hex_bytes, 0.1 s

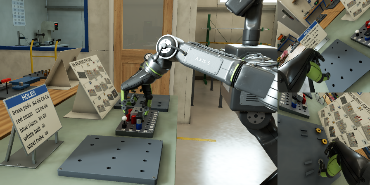R 0 373 1615, 0 100 -1, -75 -1 -66, 21, tips 16 22 107, 17 72 108, 6 44 74, -10 40 66, -22 39 60. L -6 243 798, 0 100 0, 95 0 -32, 28, tips 15 -17 124, 15 -77 125, 6 -43 75, -10 -40 66, -22 -39 60. Base. Camera 399, 0 22 97, 100 -2 0

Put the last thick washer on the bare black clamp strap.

7E07EB83B800800800C8A800800800800800800800800800800800800800800800800800800800800800B4E800800800800800800800800800800800800800800800800800800
